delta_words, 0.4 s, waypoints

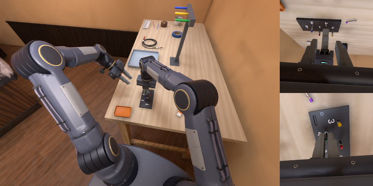R 41 587 470, 0 100 0, 97 0 -25, 5. L -67 507 499, 68 71 -18, 25 0 97, 36. Camera 626, 0 79 62, 100 0 0

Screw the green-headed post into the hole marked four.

R down 3 tipaway 0 close 5 L right 0 tipaway 0
